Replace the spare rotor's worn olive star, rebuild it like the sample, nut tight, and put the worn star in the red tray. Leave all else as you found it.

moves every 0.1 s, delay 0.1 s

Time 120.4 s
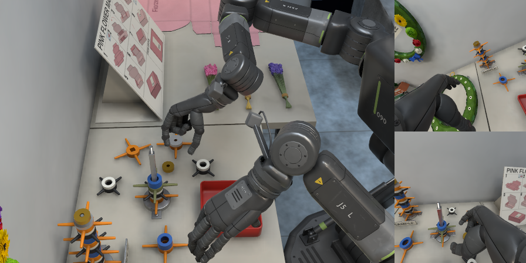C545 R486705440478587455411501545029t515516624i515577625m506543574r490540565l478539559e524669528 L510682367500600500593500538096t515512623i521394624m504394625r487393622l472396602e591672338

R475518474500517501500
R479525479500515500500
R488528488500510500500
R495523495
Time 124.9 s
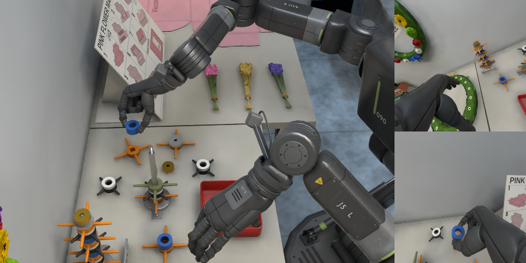C545 R458708459478587456411500545016t515525624i515568625m506545563r490543556l478542551e527671538 L510682367500600500593500538096t515512623i521394624m504394625r487393622l472396602e591672337

R490546525500490500500
R492543519500492500500
R496533510499495500500
R499522504
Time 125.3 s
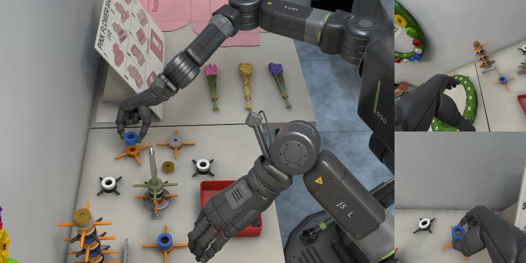C545 R454729468484587453405500532016t515525624i515568625m506545563r490543556l478542551e532681547 L510682367500600500593500538096t515512623i521394624m504394625r487393622l472396602e591672338

R501510501
R501503499
R501500499
hold
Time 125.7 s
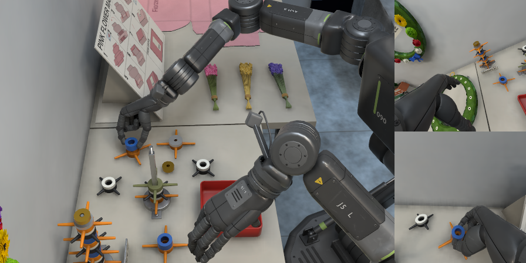C545 R454732468484586452405500532016t515525624i515568625m506545563r490543556l478542551e532683547 L510682367500600500593500538096t515512623i521394624m504394625r487393622l472396602e591672338

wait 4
R501497499
hold
hold
hold
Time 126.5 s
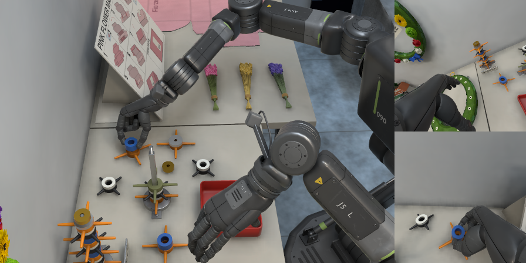C545 R454732468484586452405500532016t515525624i515568625m506545563r490543556l478542551e532683547 L510682367500600500593500538096t515512623i521394624m504394625r487393622l472396602e591672338

R502501499501498500500
R503503498
R502505498
R502504499500499501500
R501502500
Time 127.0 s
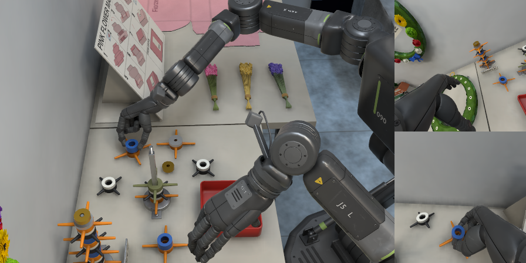C545 R454733468485587453405500530016t515525624i515568625m506545563r490543556l478542551e532683547 L510682367500600500593500538096t515512623i521394624m504394625r487393622l472396602e591672338

R501501500500500500500
hold
hold
hold
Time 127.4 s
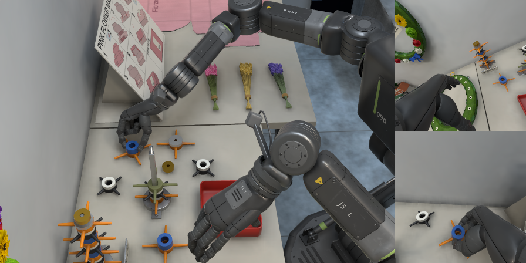C545 R454734468485587453405500530016t515525624i515568625m506545563r490543556l478542551e532684547 L510682367500600500593500538096t515512623i521394624m504394625r487393622l472396602e591672338

R501498500t500505499i500495499
R501497500t500499500i500499500
Ri500501500
Rt500498500i500502500
R502497500t500498500i500503500
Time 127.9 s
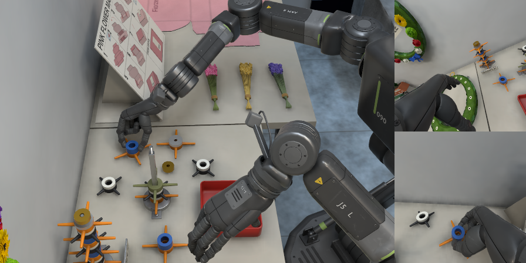C545 R454734468485587453405500530019t515523624i515569625m506545563r490543556l478542551e532684547 L510682367500600500593500538096t515512623i521394624m504394625r487393622l472396602e591672338

R502495500t500497500i500503500e500495501
R501488500t500494500i500506500m500499504r500498504l501498502
R501481499m500499507r500499503l500499502
R504476496500502500500i500504500m500499509r500498507l500499504
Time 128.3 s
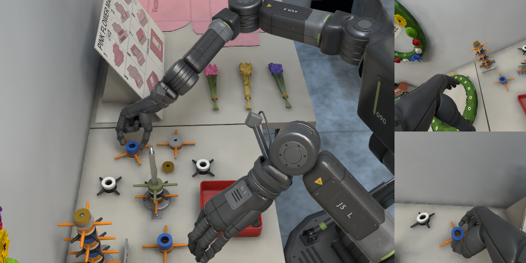C545 R454730468485587453405500530026t515518624i515575625m506544566r490542558l478541553e532681547 L510682367500600500593500538096t515512623i521394624m504394625r487393622l472396602e591672338

R508474491500504500500r500500504l500499503
R516470482500507500500m500500504r500500504l501497504
R525467475500510500500m500500502r500500502l501498503
R532470469500512500500m500500502r500500502l501499504e489487480
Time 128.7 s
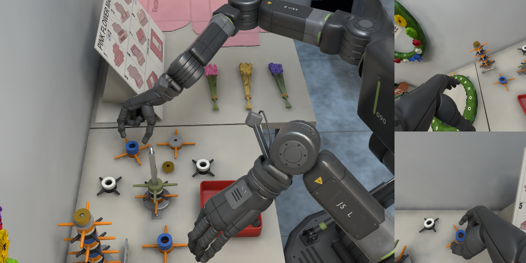C545 R458721463482587454407500537028t515517624i515577625m506543573r490542563l478539556e531679545 L510682367500600500593500538096t515512623i521394624m504394625r487393622l472396602e591672338

R535477466500513500500r500500502l501500502e486487471
R535485461501514500500r500500502e483490461
R532493457501514500500r500499501l500500501e481495450
R522502452500514500500r500499501e482499442
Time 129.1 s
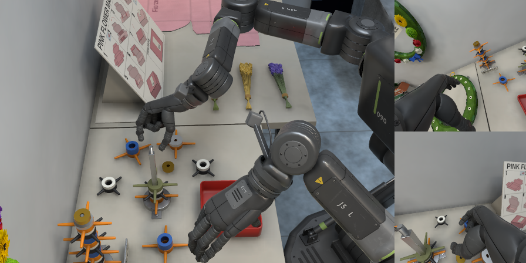C545 R471712449473587458416500554028t515517624i515577625m506543574r490541565l479539559e526674535 L510682367500600500593500538096t515512623i521394624m504394625r487393622l472396602e591672338

R512510452500513500500e486503440
R502513459500510500500e492505449
R496514470500506500500
R494513484500503500500
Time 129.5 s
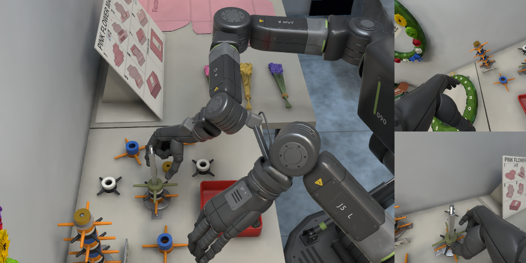C545 R475717431467587463425500567028t515517624i515577625m506543574r490541566l479539560e520675512 L510682367500600500593500538096t515512623i521394624m504394625r487393622l472396602e591672338

R497515495500501500500
R499514500
R501512501
R501507501
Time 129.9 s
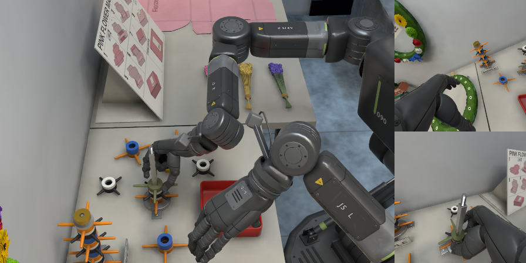C545 R473723428466587464427500568028t515517624i515577625m506543574r490541566l479539560e520678506 L510682367500600500593500538096t515512623i521394624m504394625r487393622l472396602e591672338

R501502501
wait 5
R500499501
hold
hold
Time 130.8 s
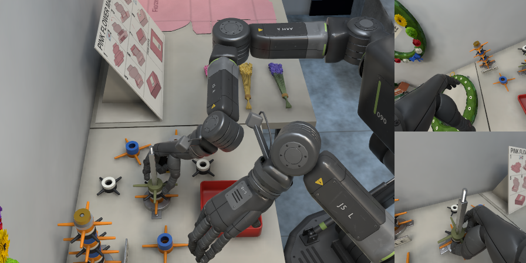C545 R473724428466587464427500568028t515517624i515577625m506543574r490541566l479539560e520679506 L510682367500600500593500538096t515512623i521394624m504394625r487393622l472396602e591672337

R501499501
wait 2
R500498500500501500500t500505500i500495500
Rt500511500i500489500
Rt500512500i500488500
Rt500503500i500497500
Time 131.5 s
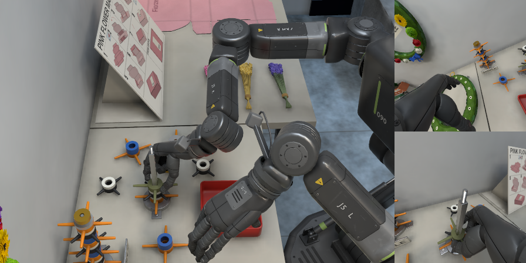C545 R473724428466587464427500569020t515523624i515571626m506543574r490541566l479539560e520679506 L510682367500600500593500538096t515512623i521394624m504394625r487393622l472396602e591672338

Rt501505498i501494498m500500498r500500498l500501498
R501497501t501510497i502490497m500500497r500500497l501500497
R501486501m500500497
R501472500t501512498i501490498m500500497r500500497l501501497e500485500
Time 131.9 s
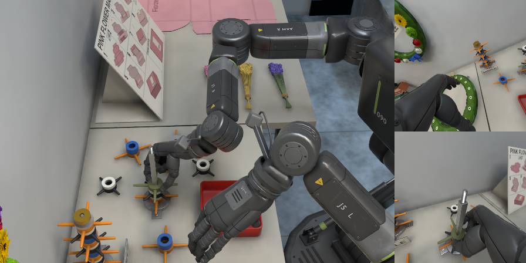C545 R473724428466587464427500568018t515523624i516570625m506543572r490541564l479539558e520679506 L510682367500600500593500538096t515512623i521394624m504394625r487393622l472396602e591672338

R501458500t501511498m500500497r500500497l501501497e500478499
R501450500m500500497e501475498
R501446501i501489498m500500497r500500497l500500498e502475498
R501445501e503474496
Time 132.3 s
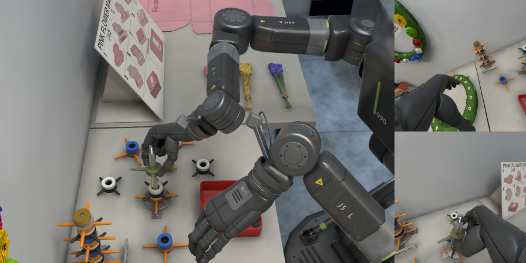C545 R473707428466587464427500568018t515524624i515570625m506543569r490540561l479540555e520672506 L510682367500600500593500538096t515512623i521394624m504394625r487393622l472396602e591672337

R501449500m500500497r500501497l500500498e503477494
R501455500e504478496
R502469500m500500497r500501498l500501498
R505482500
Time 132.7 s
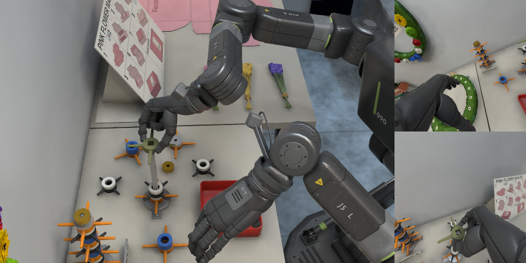C545 R473687428466587464427500568018t515524624i515570625m506543565r490541558l479540552e521662505 L510682367500600500593500538096t515512623i521394624m504394625r487393622l472396602e591672337

R516496496500496500500
R528502491500492501500m500501499r499501499l500501499
R540509488500487500500
R547515486500483500500
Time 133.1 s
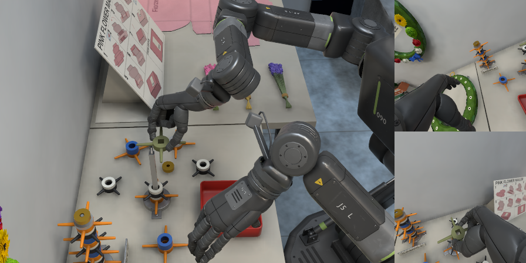C545 R481686426468587462422499563018t515524624i515570625m506544564r490542557l478541551e522660505 L510682367500600500593500538096t515512623i521394624m504394625r487393622l472396602e591672338

R548519486500481500500e498510508
R544522486500480500500e498511508
R539526488500480499500e498513508
R535531489500479499500e498517509
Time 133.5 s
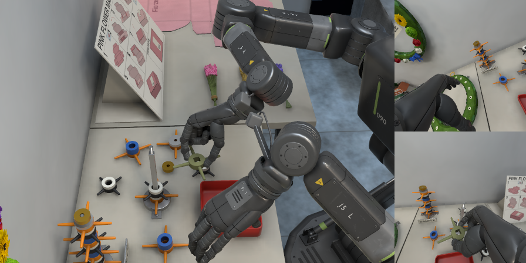C545 R500695419479587455408499540018t515524624i515570625m506544563r490542556l478542551e521664508 L510682367500600500593500538096t515512623i521394624m504394625r487393622l472396602e591672337

R531537491500480500500e498522510
R527543492500480500500e498526512
R525546493500481499500e499528510
R522547493500483499500e500528508
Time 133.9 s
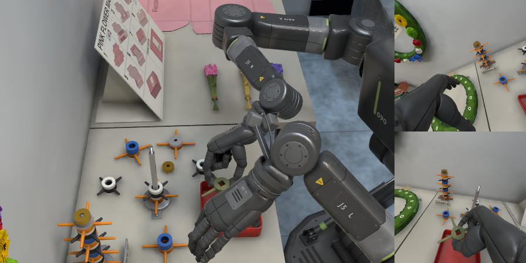C545 R512711415493587451401499513018t515524624i515570625m506544563r490542556l478542551e520672511 L510682367500600500593500538096t515512623i521394624m504394625r487393622l472396602e591672338

R515539495500488500500e500523507
R507528499500493500500e501517505
R502514500e500509504
hold
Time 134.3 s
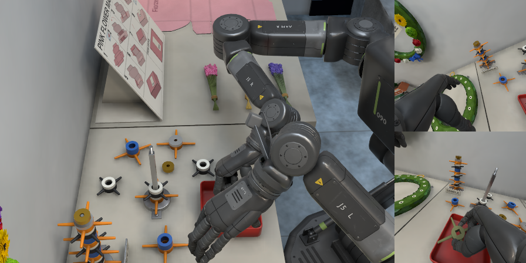C545 R518726414501587451400500497018t515524624i515570625m506544563r490542556l478542551e520681514 L510682367500600500593500538096t515512623i521394624m504394625r487393622l472396602e591672338

R501500500
R501499501
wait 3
R500503502
R500507503499500500500
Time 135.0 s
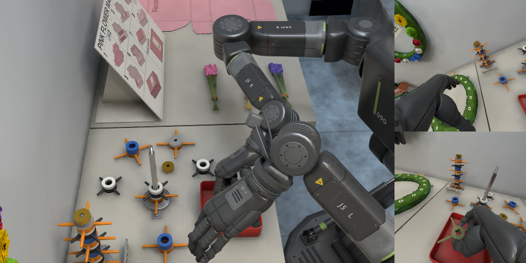C545 R517726414501587451400500497018t515524624i515570625m506544563r490542556l478542551e520682514 L510682367500600500593500538096t515512623i521394624m504394625r487393622l472396602e591672338

R500514503
R500518501
R500519500
R501516500e501507499
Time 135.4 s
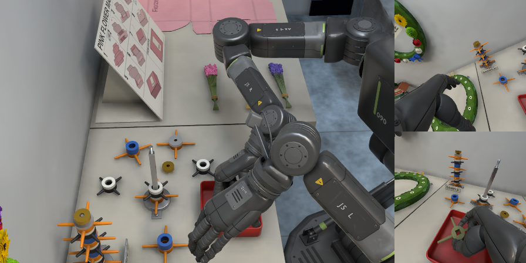C545 R517731414501587450400500497018t515524624i515570625m506544563r490542556l478542551e521686515 L510682367500600500593500538096t515512623i521394624m504394625r487393622l472396602e591672338

R501510501
R501505501
hold
hold
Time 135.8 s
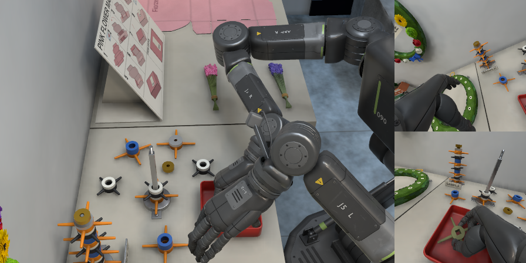C545 R517737414501587450400500497018t515524624i515570625m506544563r490542556l478542551e521688515 L510682367500600500593500538096t515512623i521394624m504394625r487393622l472396602e591672338

hold
Rt500508499i501492498
Rt500503500i500497500
Rt500499500i500501500
R501498500t500499500i500502500
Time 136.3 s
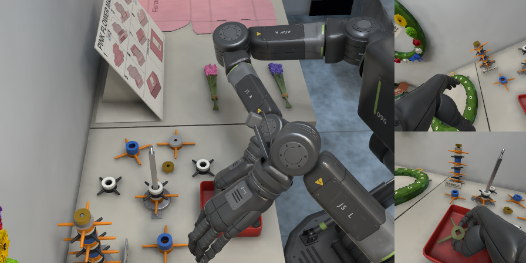C545 R517737414501587450400500497019t515523624i515570625m506544563r490542556l478542551e521688515 L510682367500600500593500538096t515512623i521394624m504394625r487393622l472396602e591672338

R501497500t500498500i500502500
R501494500t500498500i500502500
R501486501t500495500i500505500m500500502r500499501l500499501
R501478501t500489500i500511500m500499506r500497503
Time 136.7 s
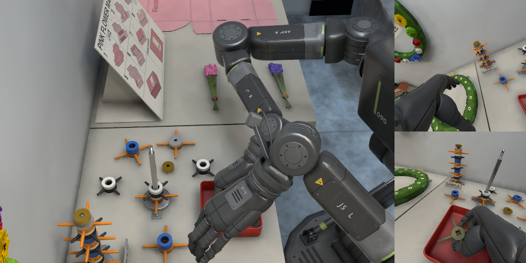C545 R517736414501587450400500497022t515521624i515572626m506544563r490542556l478542551e521688515 L510682367500600500593500538096t515512623i521394624m504394625r487393622l472396602e591672338

R500475501t500485500i500515500m500500506r500499506l501498505
R500477501m500500506r500499505l501499504
R496484504m500500505e500489505
R490491509500501500500t500497500m500500504r500500502l500500502e501492511
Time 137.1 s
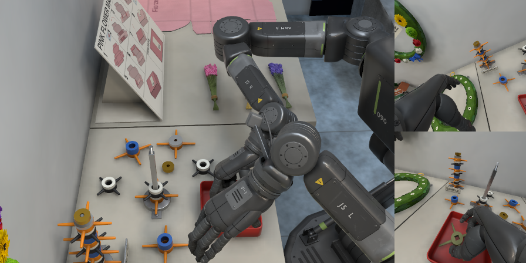C545 R517727414501586450400500497043t515508624i515587626m506544569r490540561l479540555e521683515 L510682367500600500593500538096t515512623i521394624m504394625r487393622l472396602e591672338

R478496519500502500500m500500503r500500502e504495520
R469497527500504500500l500500502e506497530
R462497533500505500500r500500502e509497534
R460497535500506500500r500500502l500500502e510498533
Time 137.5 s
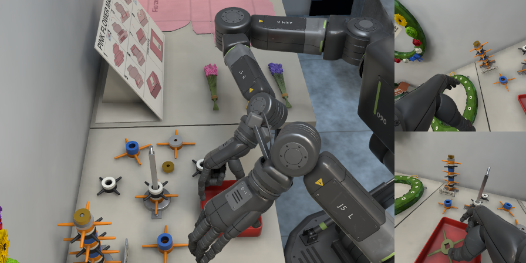C545 R507725423499587450400500501046t515505624i515588626m506544574r490540564l478539557e523680527 L510682367500600500593500538096t515512623i521394624m504394625r487393622l472396602e591672338

R459498536500507501500r500500502e510499529
R459498536500508501500e510499527
R459499537500508500500l501500501e511499525
R461499537500507500500e511499522
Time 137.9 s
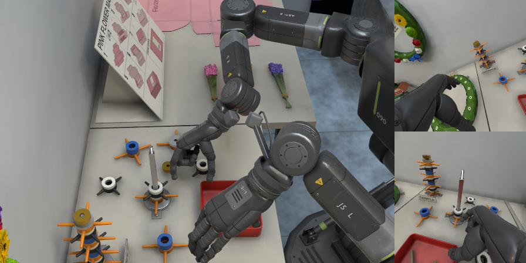C545 R492725435495587450400500510046t515505624i515588626m506544574r490540566l478539559e526680536 L510683367500600500593500538096t515512623i521394624m504394625r487393622l472396602e591672337

R461500536500507500500e509500518
R460501536500508500500e507500513
R459501535500508500500e506500511
R460501535500507501500e505500508
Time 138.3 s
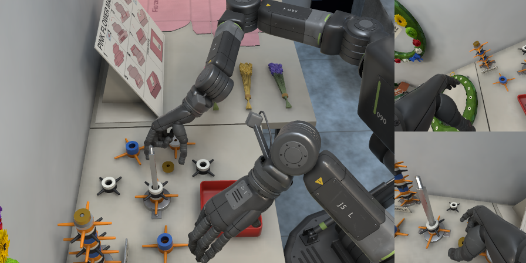C545 R475725450490587451402500520046t515505624i515588626m506544574r490540566l479539559e530680544 L510683367500600500593500538096t515512623i521394624m504394625r487393622l472396602e591672337

R461502534500506501500
R464502531500505501500
R473502523500503500500
R482502514500502500500
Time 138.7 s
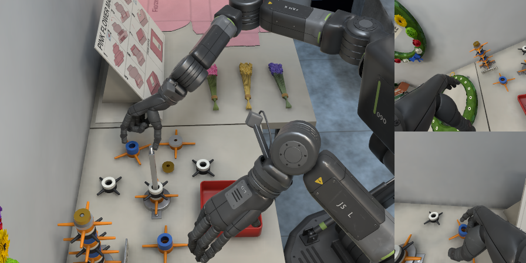C545 R458726464486586452404500528046t515505624i515588626m506544574r490540566l479539559e532680547 L510682367500600500593500538096t515512623i521394624m504394625r487393622l472396602e591672338

R492504506
R499505501
R502503500
hold
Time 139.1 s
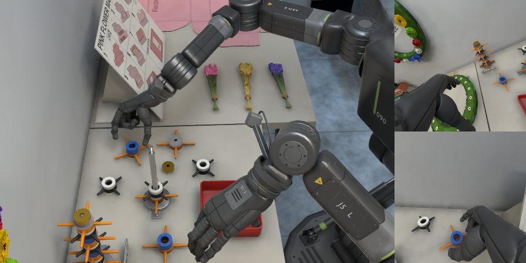C545 R453728468485586452405500530046t515505624i515588626m506544574r490540566l479539559e532681547 L510682367500600500593500538096t515512623i521394624m504394625r487393622l472396602e591672338

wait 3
R501499499
hold
R501498498
hold
hold
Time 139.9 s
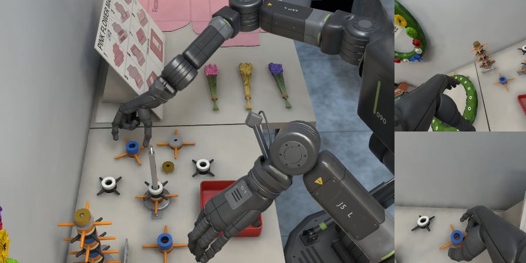C545 R453729468485586452405500530046t515505624i515588626m506544574r490540566l479539559e532681547 L510682367500600500593500538096t515512623i521394624m504394625r487393622l472396602e591672338

hold
R502507500t500502500i500498500
R502515500501501500500t500508500i500493500
R502520500t500511500i500489500
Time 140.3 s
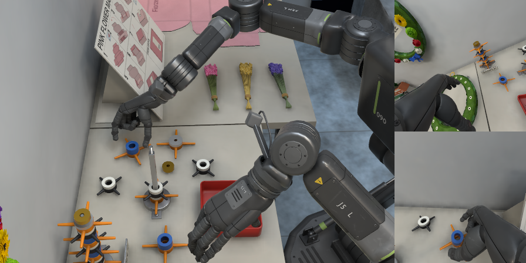C545 R453730468485586452405500530046t515505624i515588626m506544574r490540566l479539559e532682547 L510682367500600500593500538096t515512623i521394624m504394625r487393622l472396602e591672338

R501518500t500511500i500489500e498505496
R501512500t500510500i500489500e499502498
R501506500t500509500i500488500
Rt500509500i500489500
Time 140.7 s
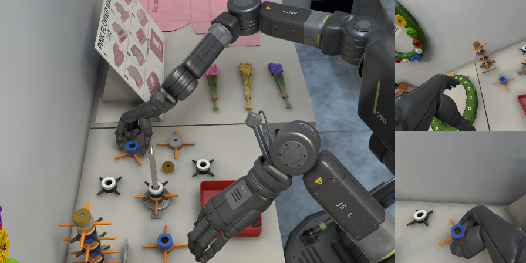C545 R454737468485587453405500531028t515517625i515576626m506544574r490540566l479539559e532684546 L510682367500600500593500538096t515512623i521394624m504394625r487393622l472396602e591672338

Rt500509500i500494500
Rt500500499i500497499
Rt501504499i501493498m500500499r500500499l500500499
Rt501508498i502488497m500500497r500500497l500500497
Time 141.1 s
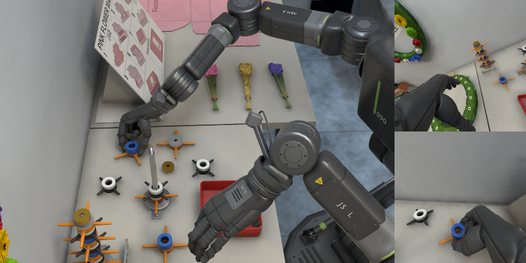C545 R454738468485587453405500531019t515522625i515569626m506544574r490540566l479539559e532684546 L510682367500600500593500538096t515512623i521394624m504394625r487393622l472396602e591672338

R501497499t501510498
R502491499t501512498i501489498m500500497r500500497
R502482498m500500497r500500497l501501498
R504473495500502501500i501489497m500500497l501501498
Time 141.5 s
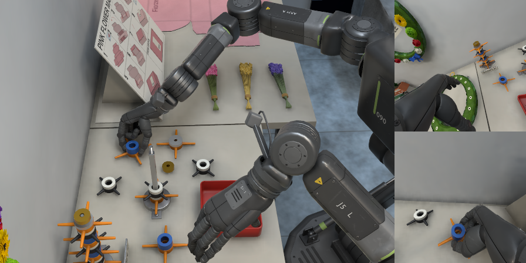C545 R454737468485587453405500531019t515522624i516567625m506544571r490540563l479539557e532684546 L510682367500600500593500538096t515512623i521394624m504394625r487393622l472396602e591672338

R506465489500504501500i501488497m500500497r500500497l501501498
R508458482500507500500t501512498m500500497r500501497l500500498
R510451478500509500500m500500497l500500498e489481481
R512449475500511500500m500500497r500501497l500500498e488477477
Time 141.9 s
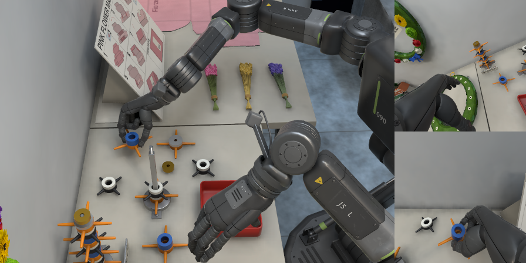C545 R455724464482587454407500536019t515522624i515567626m507544567r490540560l479541554e531680544 L510682367500600500593500538096t515512623i521394624m504394625r487393622l472396602e591672338

R514450475500511500500e488476473
R515452473500512500500m500501498r500501498l500501498
R516452471500512500500
R517455467500512500500
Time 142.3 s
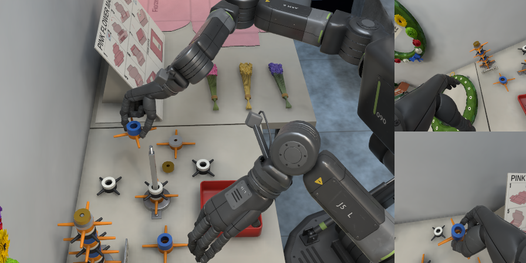C545 R460704454475587457414500550019t515522625i515567626m507544564r490541557l479541552e526671534 L510682367500600500593500538096t515512623i521394624m504394625r487393622l472396602e591672338

R519459464500511500500t500512497m500500499r500501499
R521468459500510500500e494477453
R523478458500509500500
R520489464500507500500
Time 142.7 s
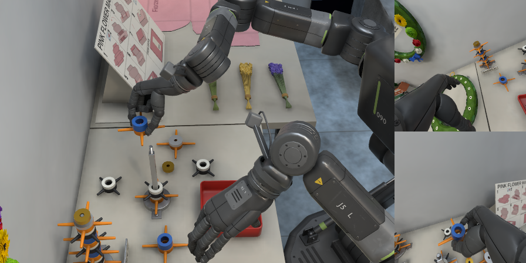C545 R467688440468587461423500563019t515522624i515567626m507545563r490542556l478542551e522662517 L510682367500600500593500538096t515512623i521394624m504394625r487393622l472396602e591672338

R515497475500504500500
R507501488500502500500
R503500496
hold
